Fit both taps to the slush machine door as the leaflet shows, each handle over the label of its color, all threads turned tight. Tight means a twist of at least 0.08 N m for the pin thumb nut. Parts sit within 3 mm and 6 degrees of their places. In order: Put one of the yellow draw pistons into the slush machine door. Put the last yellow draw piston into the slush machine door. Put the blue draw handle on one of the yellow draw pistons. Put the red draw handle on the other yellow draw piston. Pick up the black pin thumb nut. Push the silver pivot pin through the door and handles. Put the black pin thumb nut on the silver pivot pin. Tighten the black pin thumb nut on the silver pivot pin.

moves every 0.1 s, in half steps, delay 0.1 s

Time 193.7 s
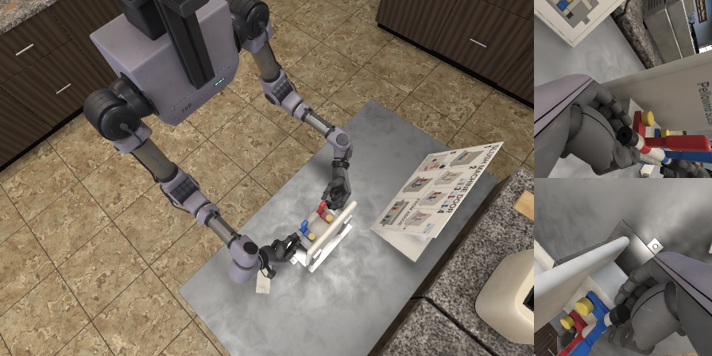C565 R506762311570500572526593474027t516524624i522566625m505566625r488543555l472540550e415725346 L537761344429500429442442558028t515476625i522433625m505432626r488457556l472460550e495726444

R500500500431502427500i500502500m500502500l500499503 L502502498571500573500r500503507l501502506
R500500500431502427500r500499503 L502502500571500571500r500501506l500501505
R498502500437502433500 L500502500565502565500
R498502500443500440500t499500500m500501501r500498508l501498507 L500500498559502563500t500497500i500502500m500502500r500499503l500500503
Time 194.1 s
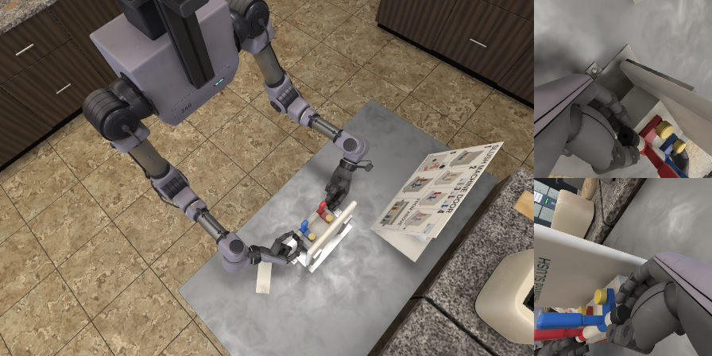C565 R506761311570500572565543437027t516525624i522568625m505567624r488542559l472539553e404727352 L538762344430500428485402514028t515475625i522432625m505431626r489460564l473462558e500725434

R500502500443500440500t499504501i500496501m500497501 L500500500557502560500t500494500i500505500m500505500
R500500500443502440500r500499506 L500500500559502561500t500494500i499505500m500506500
R500498498452502450500t500505500i500495500m500496501l500500501 L500498500550502552500t500494500i499506500m500506500
R500498498474502474500t500506499i499494499m500496500 L498498502526504528500t500500499i499506500m500506500
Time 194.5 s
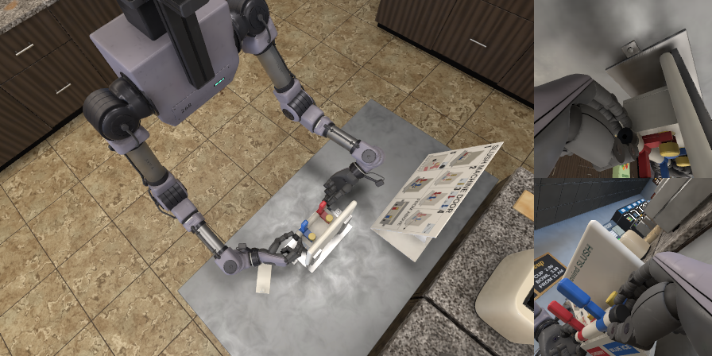C565 R505762311570500571570483431022t515528625i522565626m505565625r489540566l473537560e404726343 L538762344431500428529409471020t515471625i522436626m505436626r489460566l473462560e511719420

R498500500492500492500t500501500i499493500m500495500 L498500502t500497499i500502500m500502499
Rm500494500 Lt501491498i500502499m500503498r500500499l500500499
R502500500508498510500t500506499i500498499m500497499 L500498498490500492500t501484496i500503498m500504497r500500497l500500497
R500502502532498532500t501513497i500497498m500496498r500501498l500501498 L500500500468500468500
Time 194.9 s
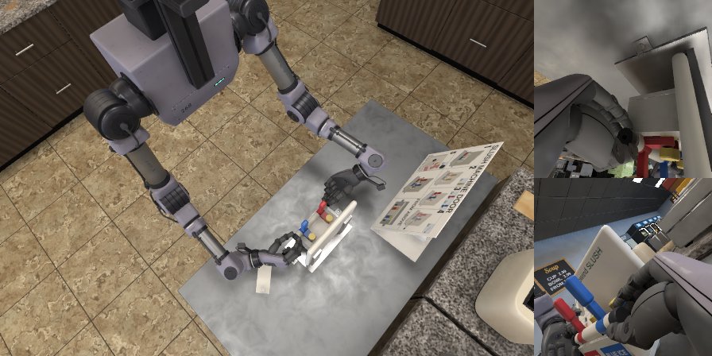C565 R505761311570500571569474432019t515526625i522560626m505561626r489540566l473537559e407725339 L538762344430500429535413466018t515470625i522438626m505437626r489460566l473462559e515715416

R498504504552500552500t502520494i500496497m500495496r500500497l500500497 L498502502450500448500t501488497i500505498m500506498r500500497
R500502502558502558500t502518495 L498500502444500442500i499506498m500507497r500500497l500500498
R500504500557502560500i499492497m500490496r500500497l500500498 L500500502440500441500t501486496i499507498m500508497l500500498
R500506502559500563500t503517495i499494498r500500497l500500498 L500500502439498439500t501485495r500500497l500500498
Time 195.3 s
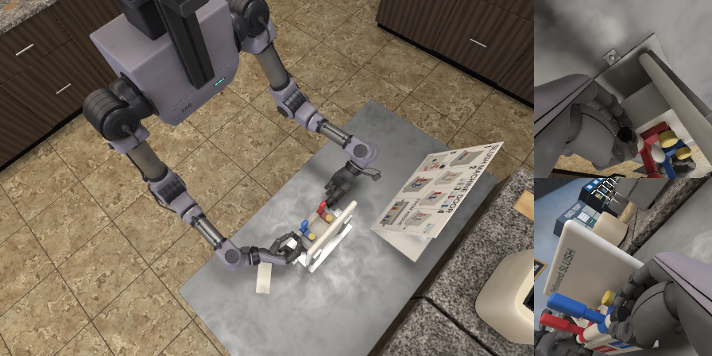C565 R505761311570500572569526433017t515530625i522561625m505563625r489540563l473537557e402727348 L538762344429500429498400501017t515469625i522438625m505437625r489459562l473462556e506722426

R500502500565500569500i499492498l500500498 L500500502433498433500r500500497l500500498
R500502500571500575500r500500497l500500498 L500500502427498427500l500499498
R500502502571500575500 L500500502429498427500r500499497l500499498
R500502500569500571500r500501497l500501498 L500500502431498429500
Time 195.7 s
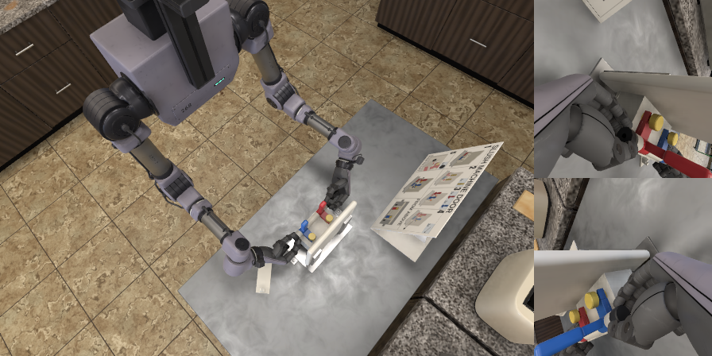C565 R506762311570500571540583461017t515530625i522561625m505562626r489540560l473538554e408727351 L538761344429500430453426548016t516469624i522438625m505437625r488459559l473462554e497726439

R500502502563500567500 L500500502435498433500t500485496l500499498
R500500502559498563500 L500502502439498439500r500499499
R500500502559498561500r500501498l500501498 L500502502441500439500
R500500502561498563500 L500500502439498439500
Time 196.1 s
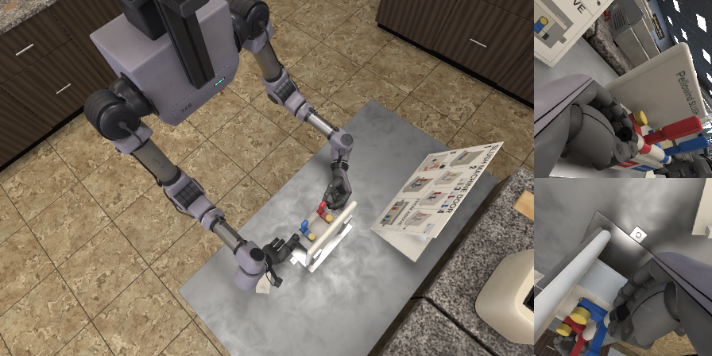C565 R506762311571500571493599507017t515529625i522561625m505562626r488541557l473539553e419723341 L537761344429500430430485570016t516469625i522438625m505437625r488458556l472460552e498725444

R500500502552498552500t501510498i500496499m500494498r500501499l500500499 L500500502446498448500t500491498i500504499m500505499
R500498500528498528500t500502500i500499500m500499500r500499501l500499501 L502500500470498472500t500499500i500501500m500501500
Rt500499500i500501500m500501500 L502500502490500492500t500501500i500499500m500499500
R500500502500500500500
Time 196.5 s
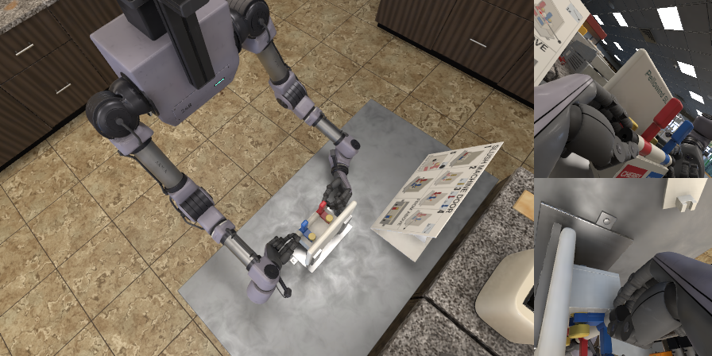C565 R505762311570500571464586535019t515528625i522562626m505563626r488541557l473538552e430716330 L537761344430500429431528567019t516471625i522437625m505437626r488458556l472460551e506723437

R500500502490500490500t500499499i500501499m500501499 L500500500510502510500i500499500m500499500
R500500500466500466500i500501500 L500502498536502534500t500501500i500499500m500499500
R500500500446500446500t500496500i500504500m500504500 L498502500554500554500t500503500i500496500m500496500
R498500502441500439500t500495500i501506500m500505500r500500504l500500503 L498500502559498561500t500504500i501495500r500502504l500501503
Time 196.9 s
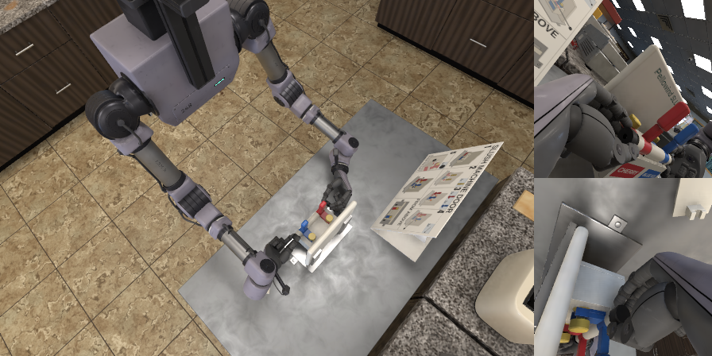C565 R505762311570500572485598514023t515527624i522564625m505565625r488541557l473538552e423721337 L537762344429500430430496571022t516472625i522435625m505435626r488458556l472460551e500725443

R500498500441502439500t500497500i501506500m500504500r500499506l500499505 L502498500557498560500i500495500r500501505l500502505
R502498498441502435500t499500500i500503500 L504498498559498561500t500501500i500498500r500500506l501502506
R502498500435500431500t500502500r500500505l500500504 L502500498565500567500r500501506l500501505
R500498500431502427500i500499500 L500502498571500571500
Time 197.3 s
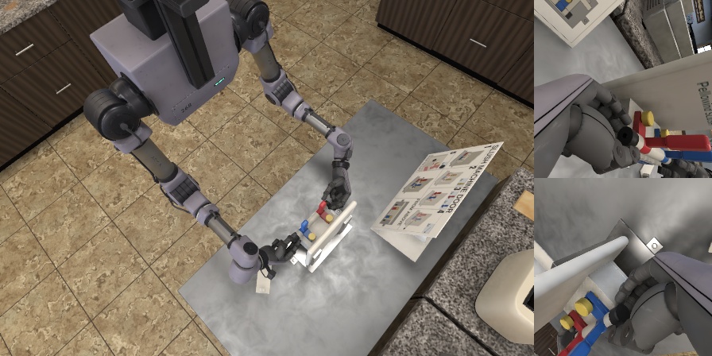C565 R505762311570500572526593475030t515524624i522569625m505569625r489540563l473537557e414725346 L537761344429500429442443558029t515475625i522431625m505432626r488459562l473463557e496726444

R500498500429502425500t500501500l500500502 L502502498573500573500r500501503l500500502
R500500500429502427500r500500501 L502502500571500573500
R502500500437502433500 L500500500565502567500r500500501
R500500500441502435500t500501500i500499500m500499500 L500500498561502563500t499497500i500501500m500502500
